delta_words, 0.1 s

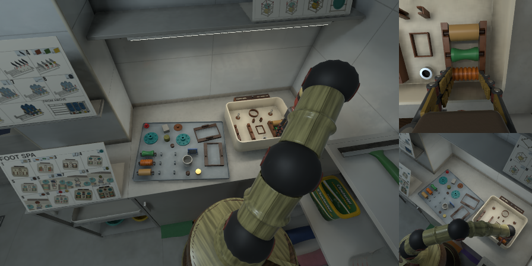R 475 839 617, 0 100 0, 99 0 15, 59. Base. Camera 1738, 0 81 59, 100 0 0

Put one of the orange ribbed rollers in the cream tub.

R down 3 tipaway 0 close 8
